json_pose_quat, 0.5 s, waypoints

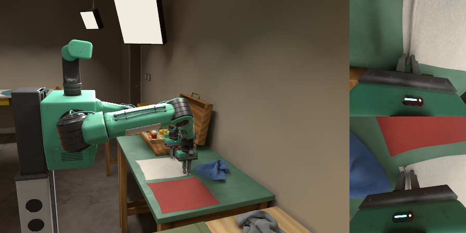R 619 42 13, 0 0 -100, -100 -4 0, 14. L 610 266 14, 0 0 -100, -100 -4 0, 14. Base. Camera 150 -1209 648, 29 93 -24, 96 -29 3
{"right": {"position": [0.619, 0.042, 0.013], "rotation": [0.000, 0.720, -0.694, 0.002], "gripper": 0.014}, "left": {"position": [0.610, 0.266, 0.014], "rotation": [0.002, 0.722, -0.692, -0.001], "gripper": 0.014}, "base": [0.000, 0.000, 0.000]}

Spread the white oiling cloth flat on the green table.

{"right": {"position": [0.619, 0.042, 0.011], "rotation": [0.001, 0.722, -0.692, 0.001], "gripper": 0.009}, "left": {"position": [0.609, 0.267, 0.009], "rotation": [0.003, 0.722, -0.692, -0.001], "gripper": 0.009}}
